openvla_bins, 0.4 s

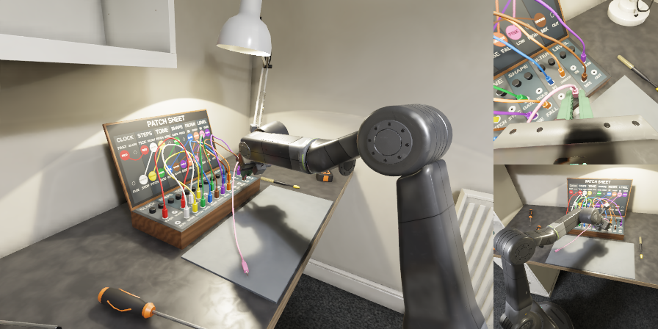R -2 29 905, -32 47 83, 90 -14 42, 10. Camera 1183, 5 -94 -33

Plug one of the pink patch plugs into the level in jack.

101 117 181 128 129 132 0
